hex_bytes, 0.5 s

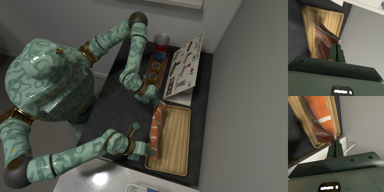R 20 732 68, 70 70 -13, 69 -71 -12, 3. L 63 735 305, 66 69 -29, 69 -71 -14, 3. Base. Camera 925, -2 90 43, 100 2 0

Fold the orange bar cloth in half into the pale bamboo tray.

80DAE3C3555C7E97FDF3A8CEACDC3258D789886F3E800800800
